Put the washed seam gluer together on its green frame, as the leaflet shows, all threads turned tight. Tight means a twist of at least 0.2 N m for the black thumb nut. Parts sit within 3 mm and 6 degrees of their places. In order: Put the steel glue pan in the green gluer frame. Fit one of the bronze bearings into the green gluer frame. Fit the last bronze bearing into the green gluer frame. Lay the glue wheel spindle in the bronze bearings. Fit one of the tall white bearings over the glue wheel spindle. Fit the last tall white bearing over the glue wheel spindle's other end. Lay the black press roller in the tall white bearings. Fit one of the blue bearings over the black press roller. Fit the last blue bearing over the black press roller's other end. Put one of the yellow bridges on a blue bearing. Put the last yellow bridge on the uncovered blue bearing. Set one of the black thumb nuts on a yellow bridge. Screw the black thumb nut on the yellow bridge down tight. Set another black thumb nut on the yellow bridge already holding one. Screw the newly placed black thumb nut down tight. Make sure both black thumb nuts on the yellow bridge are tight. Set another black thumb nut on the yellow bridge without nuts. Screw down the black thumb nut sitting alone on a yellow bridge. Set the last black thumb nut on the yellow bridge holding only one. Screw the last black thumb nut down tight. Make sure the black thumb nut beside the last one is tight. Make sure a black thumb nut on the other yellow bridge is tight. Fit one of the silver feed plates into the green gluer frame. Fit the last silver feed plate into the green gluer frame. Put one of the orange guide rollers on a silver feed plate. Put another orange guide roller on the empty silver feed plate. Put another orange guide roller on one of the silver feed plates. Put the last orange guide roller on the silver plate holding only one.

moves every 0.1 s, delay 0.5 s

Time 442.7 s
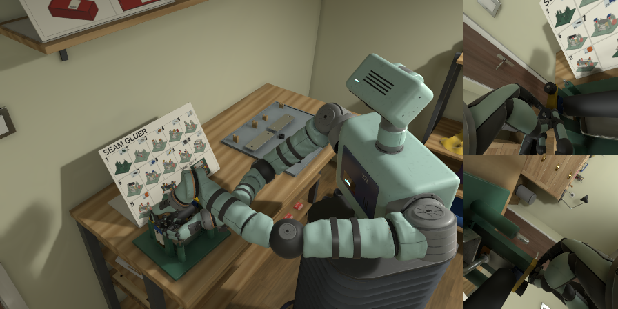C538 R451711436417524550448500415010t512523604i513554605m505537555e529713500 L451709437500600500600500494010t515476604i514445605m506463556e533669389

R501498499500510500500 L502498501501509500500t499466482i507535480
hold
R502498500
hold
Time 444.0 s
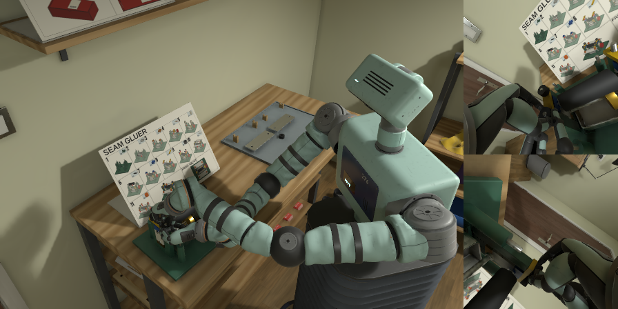C538 R451711436438524575423500436010t512522604i513553604m505537553e531711480 L451709437500600500592500460009t518475604i513445605m506462552e533670386

R500499503
Lt494467483
R501498502500500500500 L502498501500500500500
hold
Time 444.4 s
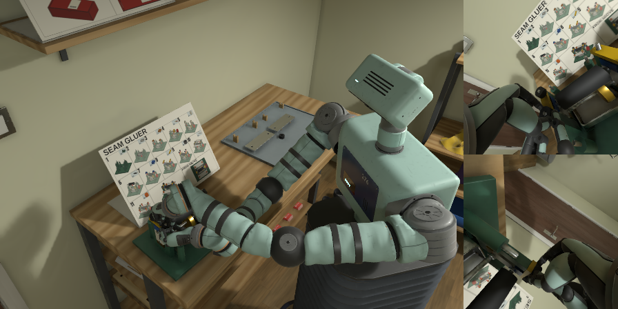C538 R451710435451524584414500449010t512523604i513553604m505538552e531708472 L450709436500600500585500447009t519475604i512445605m506462552e533670387

Lt493466483i507536479
hold
R501498501500500500500 L502498501500500500500
Lt492466482
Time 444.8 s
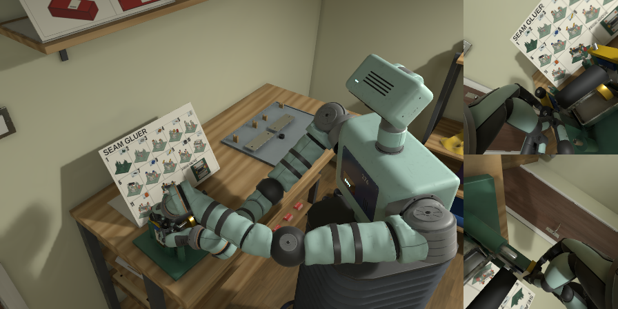C538 R451710435452524584413500451010t513523604i513553604m505538552e531708471 L450709436500600500584500446009t519475604i512445605m506462552e533670387

hold
hold
hold
R501499502t503523492i504481493 Lt500481493i504522491
R501499503500502501500t500503500i500499500 Lt510507503i499500500
